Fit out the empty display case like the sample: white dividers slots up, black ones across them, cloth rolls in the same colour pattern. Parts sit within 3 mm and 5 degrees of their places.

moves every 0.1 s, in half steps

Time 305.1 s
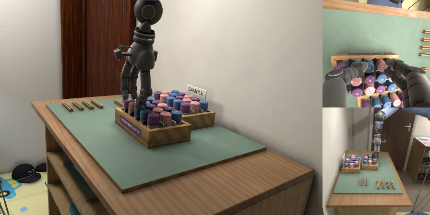C516 R484557460489598518451479585044t500466676i515533678m485532678e484439342

hold
R498500501
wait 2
R498500501
R498498501
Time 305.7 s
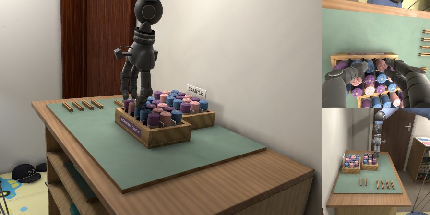C516 R484557460489598518451479585044t500466676i515533678m485532678e484438342

hold
R496498501
hold
R497496500
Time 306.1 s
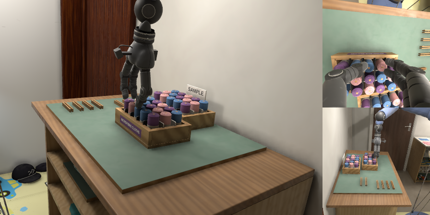C516 R484556460489598518451479585044t500466676i515533678m485532678e483438342

R498492501
R496486505
R495482506
R496488505
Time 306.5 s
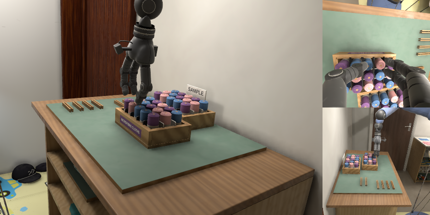C516 R483553460490598518451479585044t500466676i515533678m485532678e483437342

R497496502
hold
hold
hold
R508488501500526500500e494492487
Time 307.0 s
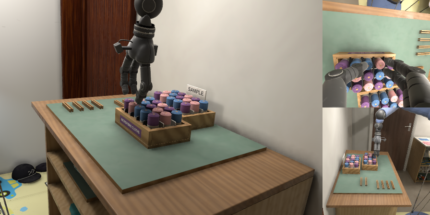C516 R484553460490598518454479586044t500466676i515533678m485532678e483436342

R520476501502554499500e488492476
R526480499502574499500e489498474
R533490498500588500500e493504480
R536496499499590498500e499506491
